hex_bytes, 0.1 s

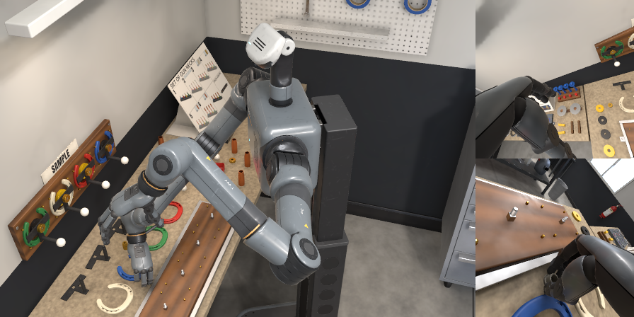R -355 1440 1165, -11 99 -3, 28 0 -96, 12, tips 17 31 124, 25 60 125, 6 59 125, -13 40 66. L -267 887 869, 0 100 0, 99 0 14, 96, tips 17 13 122, 29 -106 123, 6 -107 125, -18 -107 121. Base. Camera 2318, -2 63 78, 100 3 0

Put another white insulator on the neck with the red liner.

800800800800800800FFF8008008008007F47F88007F27F8800800800800800800800800800000800800800800800800800800800800800800800800800
